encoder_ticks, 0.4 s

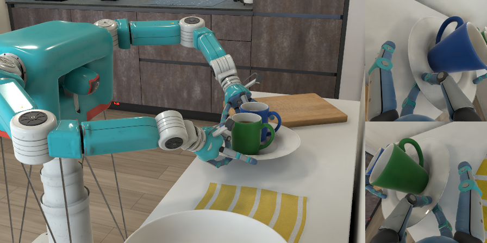R joints 69 53 -60 78 -68 35 -40, 655 -150 66, 46 73 -51, -23 -46 -86, 0, tips 0 6 116, 77 0 121, 0 13 121, -82 0 119. L joints 86 49 -84 87 -106 24 19, 648 74 62, 56 -59 -59, 37 -45 81, 0, tips 0 -2 118, 75 0 122, 0 -10 123, -86 0 116. Torso joints 319. Camera 932 -1160 572, -35 86 -37, 93 36 -2
2833,2649,1361,2938,1270,2443,1590,0,0,6,116,77,0,121,0,13,121,-82,0,119,3030,2601,1091,3033,846,2321,2266,0,0,-2,118,75,0,122,0,-10,123,-86,0,116,319

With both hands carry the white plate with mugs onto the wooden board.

2889,2621,1302,2964,1195,2390,1717,0,0,16,108,77,0,122,0,-22,89,-84,0,118,3023,2669,1098,3045,981,2314,2105,0,0,-14,109,76,0,122,0,29,83,-80,0,119,319
